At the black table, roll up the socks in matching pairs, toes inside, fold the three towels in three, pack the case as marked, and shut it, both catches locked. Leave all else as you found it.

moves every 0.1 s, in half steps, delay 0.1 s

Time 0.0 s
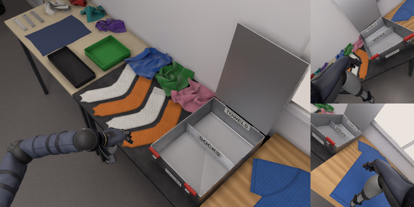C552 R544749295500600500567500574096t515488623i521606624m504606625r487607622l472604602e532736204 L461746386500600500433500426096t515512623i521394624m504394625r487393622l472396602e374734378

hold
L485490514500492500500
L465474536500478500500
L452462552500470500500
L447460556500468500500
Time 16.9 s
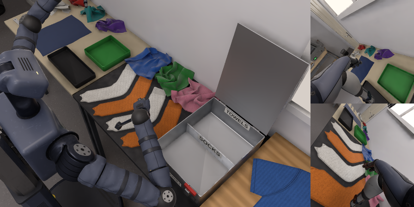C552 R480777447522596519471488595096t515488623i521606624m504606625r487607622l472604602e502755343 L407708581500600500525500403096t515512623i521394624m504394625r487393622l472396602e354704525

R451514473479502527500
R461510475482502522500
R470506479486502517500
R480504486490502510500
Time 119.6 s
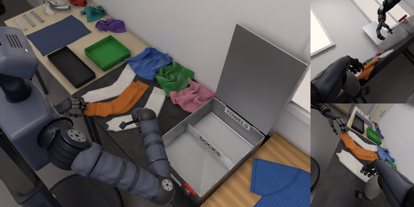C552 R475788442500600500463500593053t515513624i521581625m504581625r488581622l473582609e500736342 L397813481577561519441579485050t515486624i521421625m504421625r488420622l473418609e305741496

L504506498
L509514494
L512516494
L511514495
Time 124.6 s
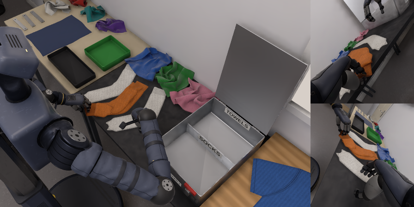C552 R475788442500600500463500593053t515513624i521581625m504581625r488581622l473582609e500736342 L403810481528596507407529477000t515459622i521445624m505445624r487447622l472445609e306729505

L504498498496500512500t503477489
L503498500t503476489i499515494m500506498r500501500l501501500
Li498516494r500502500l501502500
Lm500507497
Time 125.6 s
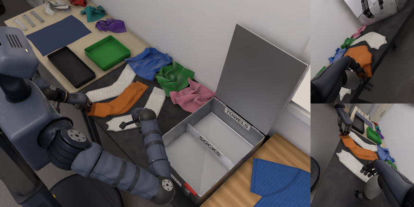C552 R475788442500600500463500593053t515513624i521581625m504581625r488581622l473582609e500736342 L404810481520598505405521477000t514458623i520445625m504446624r487450622l473448609e308729506

L510480502498502510500
L513476502497502515500t504474487
L513476499497504515500m501508496r500501500l500501500
L513476499498504513500
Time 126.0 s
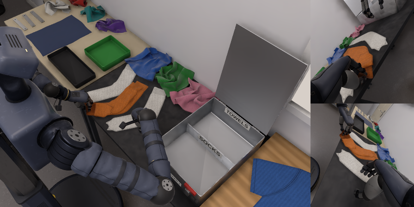C552 R475788442500600500463500593053t515513624i521581625m504581625r488581622l473582609e500736342 L405807482514599504404514477000t515457623i524447625m503447625r487451621l473449610e310727508

L513478499498504513500
L519486501495502514500
L523494502495502514500
L527498504498502513500
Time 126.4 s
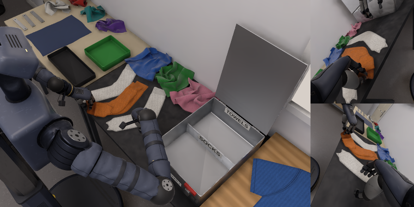C552 R475788442500600500463500593053t515513624i521581625m504581625r488581622l473582609e500736342 L408802482504600501402504480000t515457622i524447625m504447625r487452621l473450610e314727511

L527498504499504512500
L525498503498502513500
L525498503498502513500
L526498501498502513500
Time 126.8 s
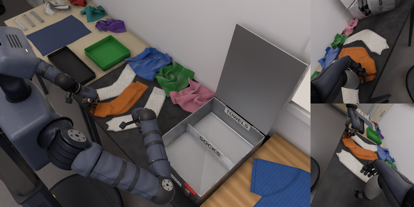C552 R475788442500600500463500593053t515513624i521581625m504581625r488581622l473582609e500736342 L413802482494600499402494482000t515456622i524447625m504447625r487452621l473450610e322730514

L525498503498502510500
L516498501498502506500
L504500501
hold
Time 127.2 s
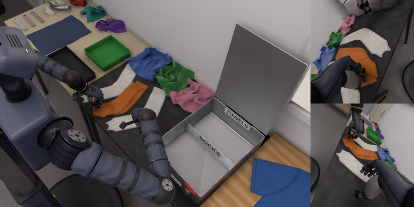C552 R475788442500600500463500593053t515513624i521581625m504581625r488581622l473582609e500736342 L417802483487599498402486483000t515456622i524447625m504447625r487452621l473450610e329733516

hold
hold
hold
L507502500501500496500
L514506500502500490500
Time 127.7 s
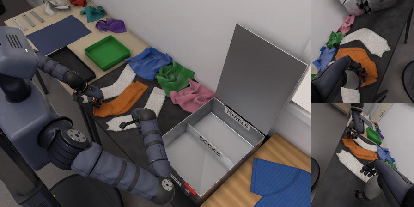C552 R475788442500600500463500593053t515513624i521581625m504581625r488581622l473582609e500736342 L417802483487599498402486483000t515456622i524447625m504447625r487452621l473450610e329733516

L518508503502500487500
L518508503502500487500
L518508503504500488500
L516510501504500488500
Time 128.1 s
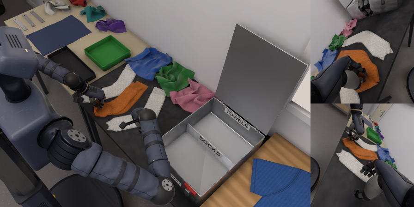C552 R475788442500600500463500593053t515513624i521581625m504581625r488581622l473582609e500736342 L421803483495600499402495483000t515456622i524447625m504447625r487452621l473450610e329734515

L509514501501500488500e496504495
L502516501501500488500
L497518500502500487500
L496518499502500490500
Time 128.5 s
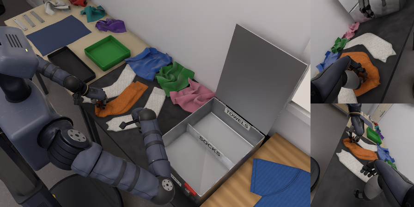C552 R475788442500600500463500593053t515513624i521581625m504581625r488581622l473582609e500736342 L424806483503600501401503484000t515456622i524447625m504447625r487452621l473450610e328736513

L498510499502500494500
L500504500
hold
hold
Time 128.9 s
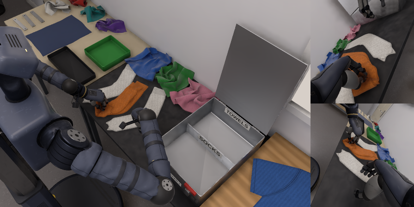C552 R475788442500600500463500593053t515513624i521581625m504581625r488581622l473582609e500736342 L423808483509600502402509484000t515456622i524447625m504447625r487452621l473450610e326737512

hold
L502500501500500493500
L503498500502500487500t502485493i497509495m501502498r500495501l499495500
L503498500503498485500t501505500i498495499m500491500r500489501l498487501
L503498500501500484500t500519502i499485500m500489500r499480500l499480500
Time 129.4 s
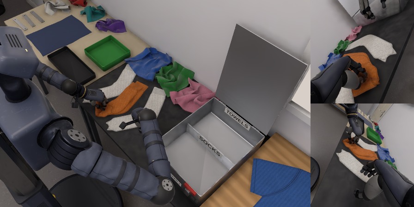C552 R475788442500600500463500593053t515513624i521581625m504581625r488581622l473582609e500736342 L424808484513599502402513484000t515456622i524446625m504447625r487451622l472449609e324738511

L502500501501500484500t501522502i499484500m500487500r500483500l501486500
L502498501503500485500t500521502i499488501m500489501l501493499
L503498500503500485500t500515501i499496500m500494501r501496500l501495499
L503498500501500484500
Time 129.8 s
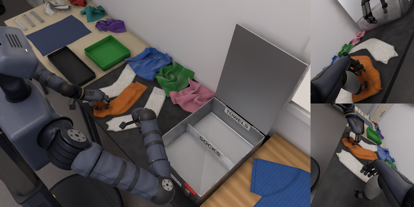C552 R475788442500600500463500593053t515513624i521581625m504581625r488581622l473582609e500736342 L425807484524597504404525484028t515474624i522430625m504432625r487431622l472431610e320739508

L500500500501500484500t500508500
L500502500503500485500
L502500501504500483500t500503500r500502500l500503500
L502500501503498485500t501494500i500502500m500502499r500505500l500506500
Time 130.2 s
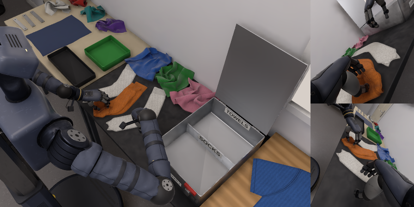C552 R475788442500600500463500593053t515513624i521581625m504581625r488581622l473582609e500736342 L426806484535593506408536485036t515481624i521430625m504430625r488430622l472427609e316741504

L500502500501498491500t501486499i499505499m500503499
L500502500501500496500t501481497i499508499m500505499
Lt501488498r500502500l500502500
Lt500496500m500503500r500503500l500503500
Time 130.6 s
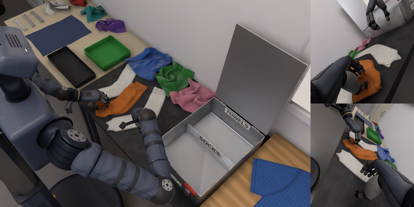C552 R475788442500600500463500593053t515513624i521581625m504581625r488581622l473582609e500736342 L426806484542591507411542485020t516469623i521435624m504433624r488434622l472433609e313743501

Lt499502501m500502500r500505500l500504500
Lt499504501i501500500l500504500
Lt499504501m500501500r500503500l500503500
Lt500504501i500499501m500501501
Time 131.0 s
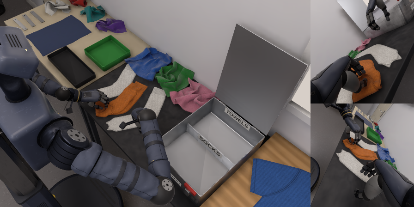C552 R475788442500600500463500593053t515513624i521581625m504581625r488581622l473582609e500736342 L426806484542591507411543485014t515467623i521438624m504436624r488439622l472437609e313743501

Li500498501
Li500499501r500501500l500501500
Lr500502500
Ll500501500
Li500501500m500501500
Lt500502501
Ll500501500
Lt500501501r500501500
Ll501501500
Lm500501500
Lt500499500i500501500r500501500l500501500
L497496500499500502500t500502500i500499500m500499500r500498500l499498501
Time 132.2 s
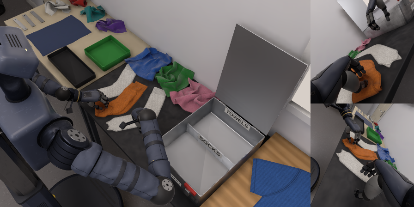C552 R475788442500600500463500593053t515513624i521581625m504581625r488581622l473582609e500736342 L426806484542591507411543485017t515470624i521437625m504439625r488443622l473441609e313743501

L494488501497500508500t500508500i500492500m500491500r500491500l499489501
L489482502499500512500t500514500i500485500m500484500r500480500l500482501
L488480504499500512500t500514500i500486500m500485500r500484500l500485500
L487484501498500513500r500490500l501489499
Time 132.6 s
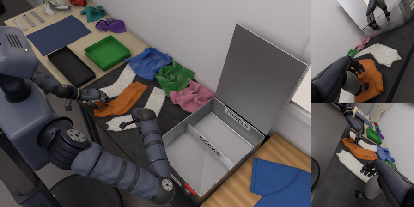C552 R475788442500600500463500593053t515513624i521581625m504581625r488581622l473582609e500736342 L424803484537593507408537484038t515479624i521426626m504427625r488429622l472427610e314740504

L484492499497500515500r500494500l501494499
L482496497497500515500
L482498497497500515500
L482498497497500515500
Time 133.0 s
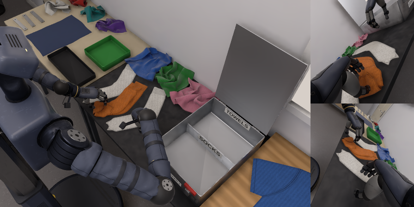C552 R475788442500600500463500593053t515513624i521581625m504581625r488581622l473582609e500736342 L421802484527596505405527484050t515486624i521421625m504421625r488421622l473419609e315735507

L483498496498500513500
L484498499500500514500
L484498499499500516500e509482516
L482498497497500515500
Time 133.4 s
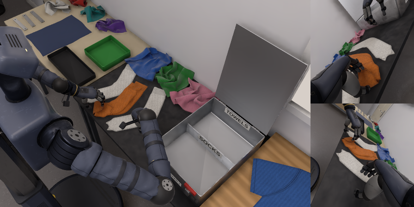C552 R475788442500600500463500593053t515513624i521581625m504581625r488581622l473582609e500736342 L417802483516599503403517483050t515486624i521421625m504421625r488420622l473419609e315732509

L483500496497500515500
L488506496496500512500
L496512499499500509500
L500520500
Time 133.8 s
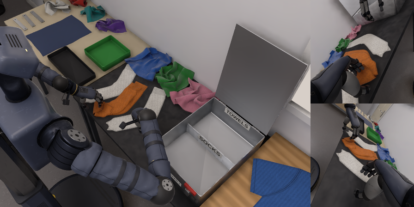C552 R475788442500600500463500593053t515513624i521581625m504581625r488581622l473582609e500736342 L413802483507600501402507483050t515486624i521421625m504421625r488420622l473419609e317730512

L500522500500500503500
L500524500
L500522500498500503500
L500516500
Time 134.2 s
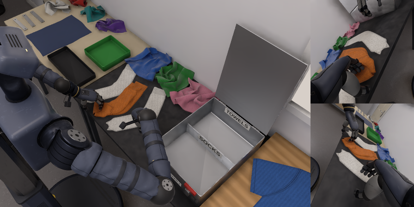C552 R475788442500600500463500593053t515513624i521581625m504581625r488581622l473582609e500736342 L413807483505600501402505483050t515486624i521421625m504421625r488420622l473419609e318732511

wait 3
Lm500499500
Li500499500
L497502498
L493502493
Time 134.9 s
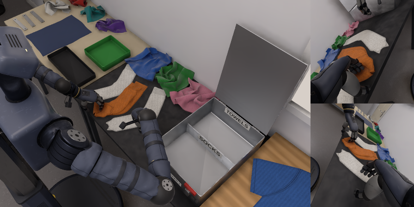C552 R475788442500600500463500593053t515513624i521581625m504581625r488581622l473582609e500736342 L413808483504600500402504483050t515486624i521421625m504421625r488420622l473419609e319733511

L490502490
L488502489502498501500
L487502491i500501500
L487502491500498500500
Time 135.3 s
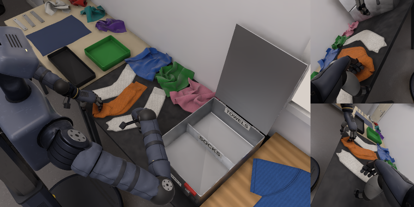C552 R475788442500600500463500593053t515513624i521581625m504581625r488581622l473582609e500736342 L412808481504600501402504482051t515486624i521420625m504420625r488420622l473419609e318733510

L487504491501498496500
L485506490502498487500m500501501
L484508489503498478500i500502500
L482510490504498473500
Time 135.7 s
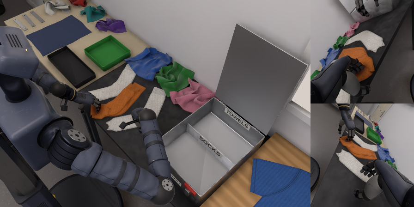C552 R475788442500600500463500593053t515513624i521581625m504581625r488581622l473582609e500736342 L409809479509600502402509481051t515486624i521420625m504420625r488420622l473419609e314733508

L484512489505498472500
L484512489506498470500m501501500
L484512489506498470500
L485514490506498470500e475514470
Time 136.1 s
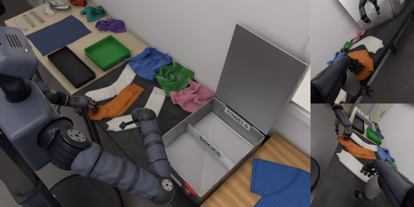C552 R475788442500600500463500593053t515513624i521581625m504581625r488581622l473582609e500736342 L407810477529596506406529480051t515486624i521421625m504420626r488420622l473419609e306734502

L485512490506498470500m500502499
L486512488506500470500
L488514489506500470500
L490514490506498470500
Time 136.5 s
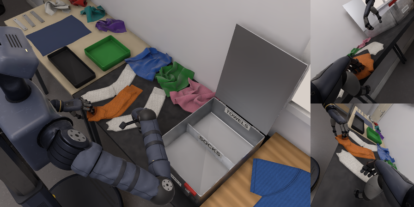C552 R475788442500600500463500593053t515513624i521581625m504581625r488581622l473582609e500736342 L404812475548587511415550481050t515486624i521421625m504421625r488420622l473419609e302737496

L493512493506498470500
L498512496506498470500
L501512498507498469500
L503512500507500469500m499501500
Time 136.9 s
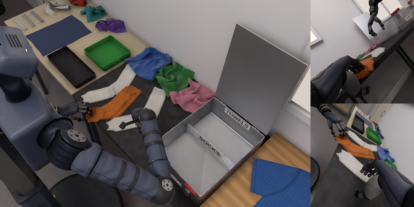C552 R475788442500600500463500593053t515513624i521581625m504581625r488581622l473582609e500736342 L404814474566574516428568483050t515486624i521421625m504421625r488420622l473419609e302743492

L503508500506500477500
L501504498
L501502498
hold
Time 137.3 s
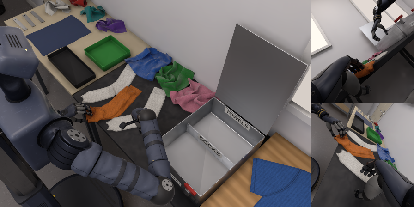C552 R475788442500600500463500593053t515513624i521581625m504581625r488581622l473582609e500736342 L404815474577561519440579486050t515486624i521421625m504421625r488420622l473419609e304748489

hold
hold
L503500500m501501500
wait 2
Lt500499500i500502500m500502500r500501500
L503500502498500499500t500491500i500509500m500509500r500510500l500509500
